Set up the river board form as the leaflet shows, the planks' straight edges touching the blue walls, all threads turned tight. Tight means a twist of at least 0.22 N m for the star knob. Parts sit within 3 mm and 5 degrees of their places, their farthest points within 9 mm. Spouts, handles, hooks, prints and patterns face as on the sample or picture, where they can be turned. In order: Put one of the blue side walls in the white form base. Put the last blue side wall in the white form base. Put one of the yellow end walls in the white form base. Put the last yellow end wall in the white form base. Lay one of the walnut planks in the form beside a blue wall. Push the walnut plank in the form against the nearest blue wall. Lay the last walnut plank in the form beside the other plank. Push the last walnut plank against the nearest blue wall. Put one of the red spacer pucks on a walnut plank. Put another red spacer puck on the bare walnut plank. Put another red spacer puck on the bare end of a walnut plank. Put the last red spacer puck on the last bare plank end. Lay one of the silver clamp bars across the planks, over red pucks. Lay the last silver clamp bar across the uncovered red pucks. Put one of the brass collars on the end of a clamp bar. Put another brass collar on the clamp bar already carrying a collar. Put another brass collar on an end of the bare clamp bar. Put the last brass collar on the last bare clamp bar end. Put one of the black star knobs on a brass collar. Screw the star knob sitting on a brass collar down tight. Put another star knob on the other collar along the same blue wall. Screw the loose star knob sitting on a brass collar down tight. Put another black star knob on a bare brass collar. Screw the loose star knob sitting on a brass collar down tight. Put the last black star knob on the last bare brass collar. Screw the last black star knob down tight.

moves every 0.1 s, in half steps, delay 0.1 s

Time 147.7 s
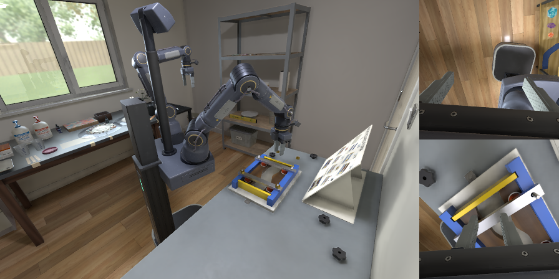C526 R586631476500600500531500405034e533527440 L459561607500600500557500418110e397511560

B561535511
B560534511
B557532510
B555531510
B551529509
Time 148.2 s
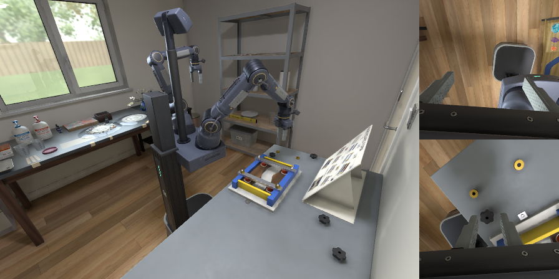C526 R603631515500600500535500406034e551527477 L470561642500600500560500420110e410511592

B549528509
B543524508
B537521506
B532518505
B526514504
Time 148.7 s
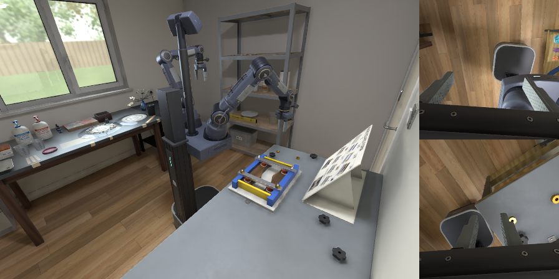C526 R613631543500600500537500407034e562527504 L477561666500600500563500422110e418511615

B518510504
B511506502
hold
hold
hold
